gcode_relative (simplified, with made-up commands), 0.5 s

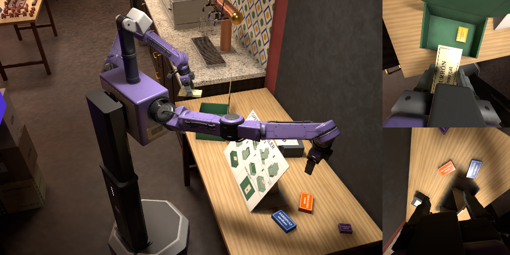R 408 -757 309, 18 13 -97, -97 -15 -20, 83. L 453 82 236, 18 -21 -96, -74 -67 0, 54. Base. Camera -570 -1200 1279, 48 61 -62, 77 -64 -3

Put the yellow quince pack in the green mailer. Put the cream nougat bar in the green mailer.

T1 G91 G1 X-61.3 Y-20.2 Z-98.5 A-3.2 B5.8 C-9.1 S86.1
T2 G91 G1 X0.2 Y-0.5 Z-0.2 A0.0 B0.0 C0.0 S44.5
